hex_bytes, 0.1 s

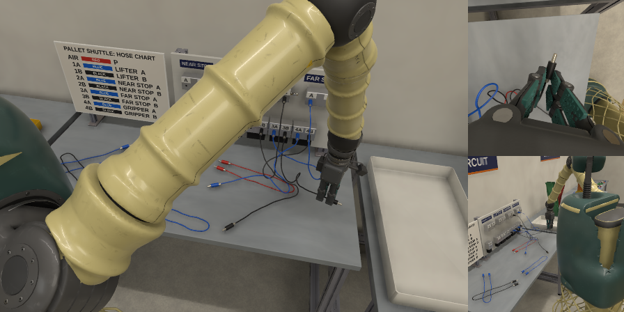R 308 756 707, 0 100 0, -51 0 -86, 12. Base. Camera 1665, 2 65 76, 100 -3 0

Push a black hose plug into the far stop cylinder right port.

7D776F77980A806654FFF800800800
